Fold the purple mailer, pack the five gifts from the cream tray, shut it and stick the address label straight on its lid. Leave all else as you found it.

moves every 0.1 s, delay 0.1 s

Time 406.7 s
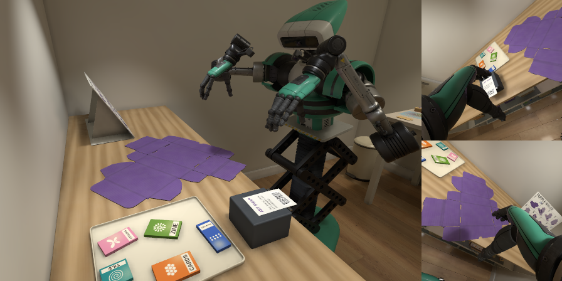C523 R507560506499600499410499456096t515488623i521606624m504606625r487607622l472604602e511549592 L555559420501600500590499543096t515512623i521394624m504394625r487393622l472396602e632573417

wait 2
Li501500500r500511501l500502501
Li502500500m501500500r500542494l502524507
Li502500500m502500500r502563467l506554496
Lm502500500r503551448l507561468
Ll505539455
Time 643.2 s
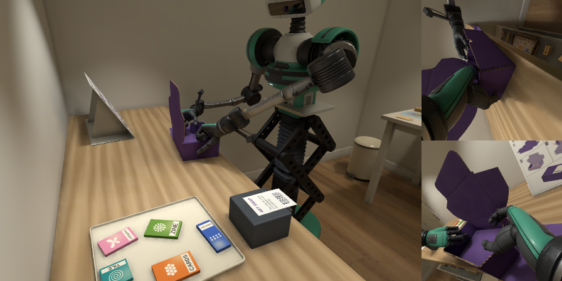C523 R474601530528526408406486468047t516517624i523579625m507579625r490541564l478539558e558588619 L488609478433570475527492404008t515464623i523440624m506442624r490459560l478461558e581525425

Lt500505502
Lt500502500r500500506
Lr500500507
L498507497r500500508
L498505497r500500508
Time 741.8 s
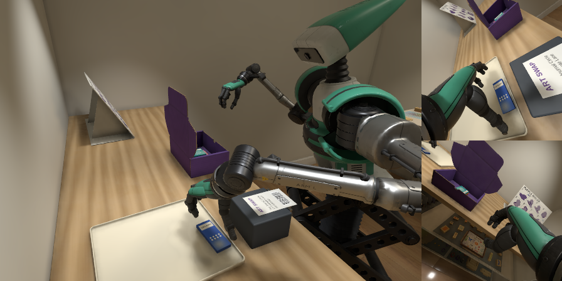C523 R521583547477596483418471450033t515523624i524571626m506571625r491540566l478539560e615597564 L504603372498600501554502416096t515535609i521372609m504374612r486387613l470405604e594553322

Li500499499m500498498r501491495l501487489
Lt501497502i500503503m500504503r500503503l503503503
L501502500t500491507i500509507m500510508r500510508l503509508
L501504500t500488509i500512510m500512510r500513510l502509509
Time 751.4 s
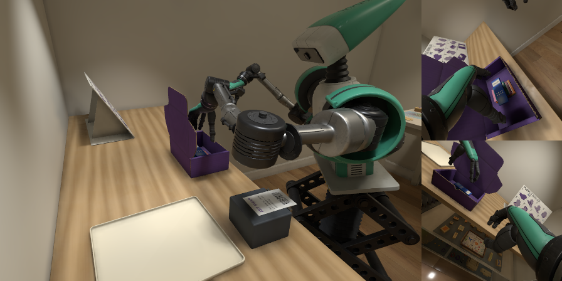C523 R521583547477596483418471450033t515523624i524571626m506571625r491540566l478539560e615597564 L499586466496600499545501411096t515516621i521393624m504389623r487389619l472391599e526549361

L528488467498500502500
L518493479498500501500
hold
hold
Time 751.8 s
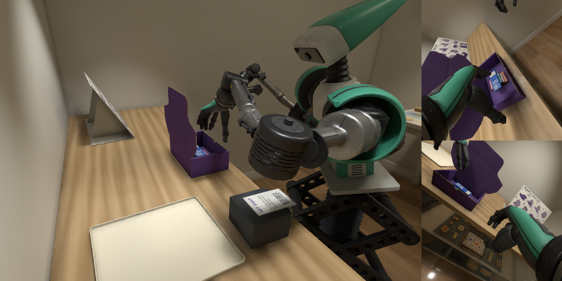C523 R521583547476596483418471450033t515523624i524571626m506571625r491540566l478539560e615597564 L507583456494600497545501411096t515516621i521393624m504389623r487389619l472391599e532548353

hold
hold
Li501496498r500502500
Lt500499501i502498499m501501500r500523502l501508504
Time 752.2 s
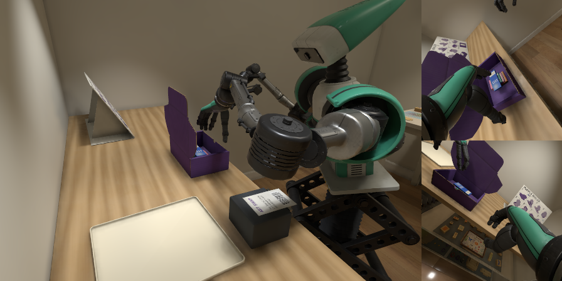C523 R521583547477596483418471450033t515523624i524571626m506571625r491540566l478539560e615597564 L507583456494600497545500411096t515516621i521393624m504389623r487389619l472391599e532548353

Lt500497502i503500500m502503501r501556489l503535507
Lt500496502i502500500m502504502r502564463l506564487
Lr502544448l506557462
Lr502516460l502532455
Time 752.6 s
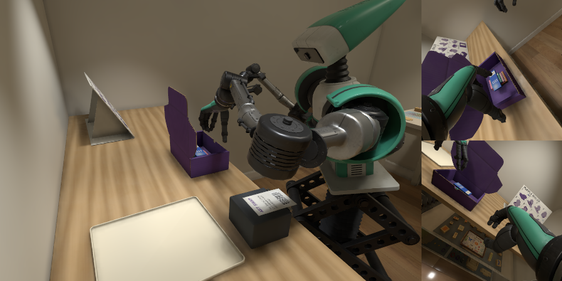C523 R521583547477596483418471450033t515523624i524571626m506571625r491540566l478539560e615597564 L507583456494600497545500411096t515513623i523396625m506393625r489458585l477455589e532548353

Lr501502482
Ll501500493
R500499500 L501499500r500500498l501500498
R501495500e500496499 L501495500500500501500l501500498e501500501
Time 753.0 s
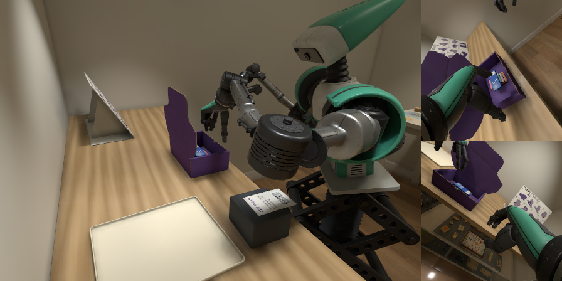C523 R521583547477596483418471450033t515523624i524571626m506571625r491540566l478539560e614597564 L507583456494600497545500411096t515513623i523396625m506393625r490460567l478461562e532548353

R501488500e501490499 L501488500l501500498e501500502
R501481500500500501500e502482499 L501481499l500500499e503496503
R501476499e502477499 L502477499e504494504
R501472499e501473500 L501472500e504490505
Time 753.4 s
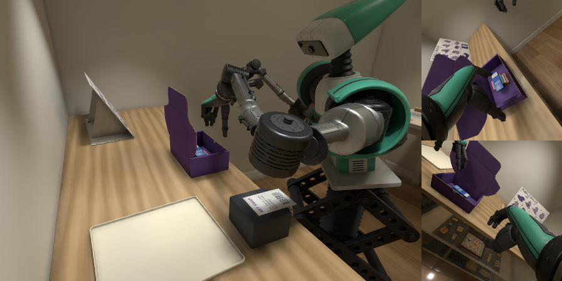C523 R521575547476596483419470450033t515523624i524571626m506571625r491540566l478539560e615589564 L507575456493600497545500411096t515513623i523396625m506393625r490460566l479461560e533547354

R501474500e502474500 L500474500e504487505
R500477500e502476500 L500477500e505486504
R500479500e502477499 L500479500e505486503
R500480500e503477499 L500480500e505485503
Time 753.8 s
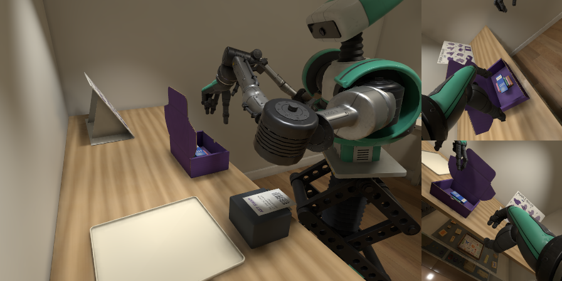C523 R521564547476596483419471450033t515523624i524571626m506571625r491540566l478539560e615578564 L507564456493600497545500411096t515513623i523396625m506393625r490460566l479461560e535541356

R500480500e503477499 L500481500e505485503
R500480500e502477499 L500481500e505486503
R500480500e502477499 L500480500e504486503
R500480500e502478499 L499480500e504486503
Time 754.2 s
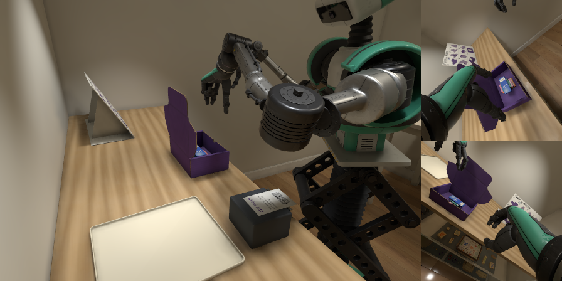C523 R521555547476596483419471450033t515523624i524571626m506571625r491540566l478539560e616568563 L507555456493600497545500411096t515513623i523396625m506393625r490460566l479461560e537534357

R499480500e501478499 L499480500e504487504
R499480500e501477499 L500481500e504488505
R500483500e503478499 L500483500e504489504
R500489500e504482497 L500488500e505493504
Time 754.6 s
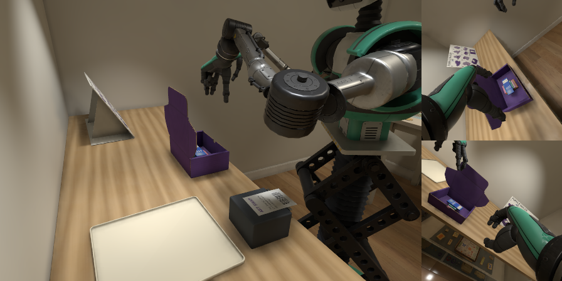C523 R521547547476596483419471450033t515523624i524571626m506571625r491540566l478539560e617558563 L507547456493600497545500411096t515513623i523396625m506393625r490460566l479461560e538529359

R500496500500500499500 L500496500e503501504
Le501504503
hold
L499498500500500500500
